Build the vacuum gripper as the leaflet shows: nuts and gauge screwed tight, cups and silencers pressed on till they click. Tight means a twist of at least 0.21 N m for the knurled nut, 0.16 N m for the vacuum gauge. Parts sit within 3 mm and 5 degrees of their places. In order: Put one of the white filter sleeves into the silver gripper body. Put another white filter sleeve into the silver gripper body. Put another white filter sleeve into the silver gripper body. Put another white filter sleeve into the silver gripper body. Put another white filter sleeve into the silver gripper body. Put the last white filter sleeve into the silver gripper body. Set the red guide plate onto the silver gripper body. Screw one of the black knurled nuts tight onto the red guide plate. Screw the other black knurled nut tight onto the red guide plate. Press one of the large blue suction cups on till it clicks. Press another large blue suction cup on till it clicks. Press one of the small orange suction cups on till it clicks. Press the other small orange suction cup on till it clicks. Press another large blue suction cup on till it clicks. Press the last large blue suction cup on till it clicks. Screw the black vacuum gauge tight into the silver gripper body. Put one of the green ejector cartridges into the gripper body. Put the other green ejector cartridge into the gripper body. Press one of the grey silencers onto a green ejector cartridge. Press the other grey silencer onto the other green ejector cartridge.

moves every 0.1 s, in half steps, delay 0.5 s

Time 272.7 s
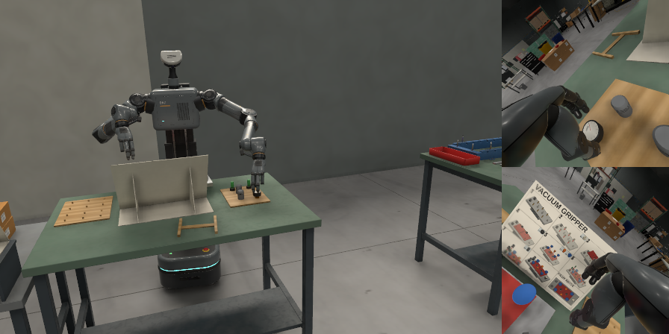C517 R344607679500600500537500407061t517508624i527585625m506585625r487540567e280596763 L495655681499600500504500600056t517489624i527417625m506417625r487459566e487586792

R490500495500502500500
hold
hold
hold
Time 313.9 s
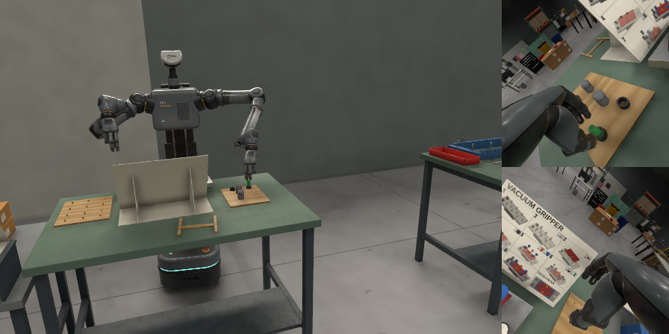C517 R332596672500600501531500405061t517508624i527585625m506585625r487540567e279590761 L485652717499600500504500600029t516476623i526430625m506430625r487460566e501558818

hold
hold
hold
Lt500497500i500503500m500503500
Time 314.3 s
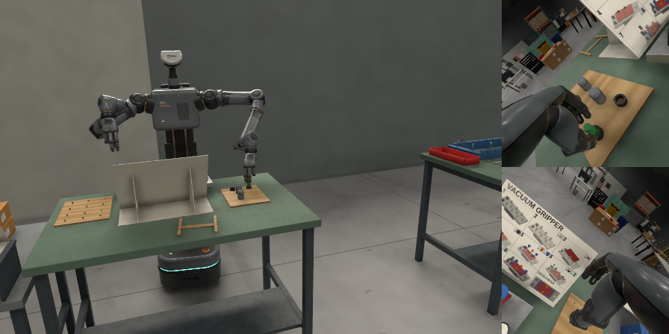C517 R332596672500600501531500405061t517508624i527585625m506585625r487540567e279590761 L485656717500600500504500600029t516476623i526430625m506430625r487460566e501562817

Lt500495500i500505500m500506500
hold
Lt500496500i499505500m500506500
Lt500496500i500505500m500506500
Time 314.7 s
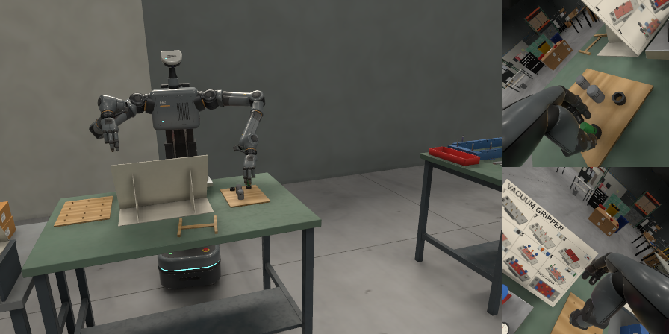C517 R332596673500600500531500405061t517508624i527585625m506585625r487540567e279590761 L485658717500600500504500600029t516476623i526430625m506430625r487460566e501563816

Lt500496500i500505500m500506500
Lt500496500i499506500m500506500
Lt500496500i499506500m500506500
Lt500501500i499506500m500501499
Li499506500
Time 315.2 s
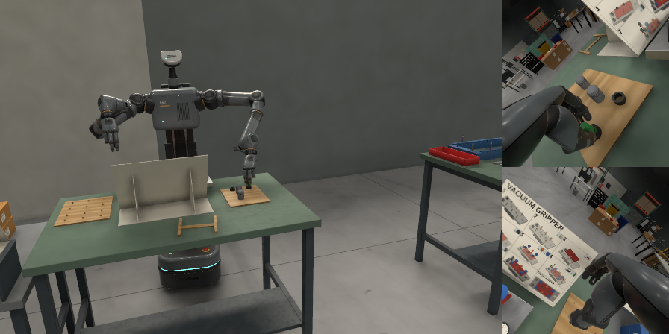C517 R332596673500600501531500405061t517508624i527585625m506585625r487540567e279590761 L485658717500600500504500600018t517471623i525436625m506437625r487460566e501563816

Lt501493498i500503499m500504498
Lt502486496i500504498m500507498r500500497
Lt502485496m500507498
Li500504498r500500497
